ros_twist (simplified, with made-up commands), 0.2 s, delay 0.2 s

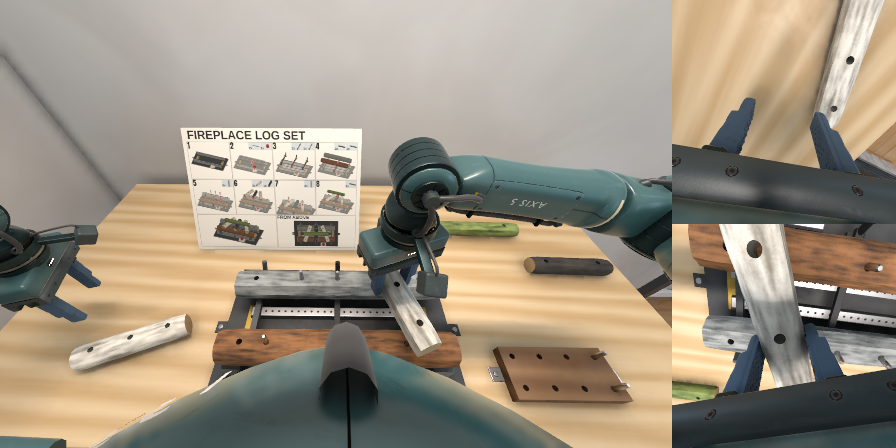R 330 -79 166, 0 0 -100, -37 93 0, 41. L 316 474 101, 1 0 -100, -95 -30 -1, 58. Base. Head 2 46. Camera 110 3 527, 69 2 -72, 3 -100 0

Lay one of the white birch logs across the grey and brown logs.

right_twist: {linear: {x: 0.009, y: -0.001, z: -0.080}, angular: {x: 0.05, y: 0.00, z: 0.00}}
right_gripper: {position: 0.031}
left_twist: {linear: {x: 0.000, y: 0.000, z: 0.000}, angular: {x: 0.00, y: 0.00, z: 0.00}}
left_gripper: {position: 0.058}
cmd_vel: {linear: {x: 0.000, y: 0.000}, angular: {z: 0.00}}
head: {pan: 0.00, tilt: 0.00}
